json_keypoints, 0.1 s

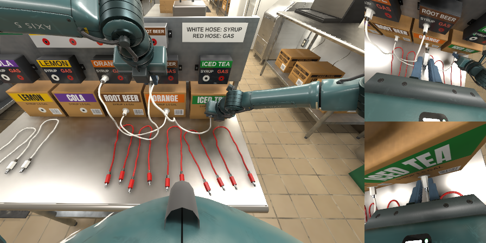R 608 -132 52, 57 19 -80, -1 -97 -24, 16. L 496 91 294, 57 0 -82, 0 -100 -1, 16. Base. Head 0 46. Camera 107 -1 519, 70 0 -71, 0 -100 0
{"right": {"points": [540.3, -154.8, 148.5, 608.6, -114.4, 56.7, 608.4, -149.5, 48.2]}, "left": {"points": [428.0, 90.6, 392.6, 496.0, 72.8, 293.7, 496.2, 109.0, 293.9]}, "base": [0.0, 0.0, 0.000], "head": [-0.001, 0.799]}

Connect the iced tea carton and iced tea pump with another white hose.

{"right": {"points": [551.6, -140.8, 150.1, 623.2, -121.0, 55.4, 623.1, -140.9, 53.2]}, "left": {"points": [430.7, 90.9, 391.4, 498.4, 81.2, 292.2, 498.5, 101.3, 292.4]}, "base": [-0.2, 0.0, 0.000], "head": [-0.003, 0.798]}
